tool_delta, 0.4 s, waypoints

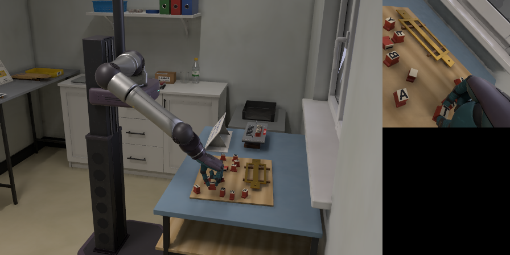R 85 699 1324, 0 100 0, 100 0 6, 6, tips 15 33 124, 16 63 124, 7 44 69, -10 40 61, -21 40 55. Base. Camera 750, 0 34 94, 100 -1 0

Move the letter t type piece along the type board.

R572539428500500500494t501511497i502489497m500500496r500501496l500501497 B500500500
